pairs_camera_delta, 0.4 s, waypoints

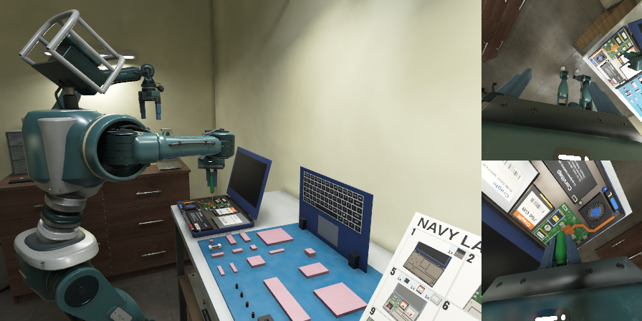R -128 103 1263, 0 98 22, -99 -2 12, 17. L -430 -209 1349, 1 98 21, 79 13 -60, 110. Base. Camera 490, -1 -98 -21

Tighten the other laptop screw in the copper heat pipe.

R: position x=+0 y=+6 z=+1 rotation rx=+0.5 ry=+35.8 rz=+8.0 grip=-16 | base forward=+0 left=+0 turn_left=+0.0
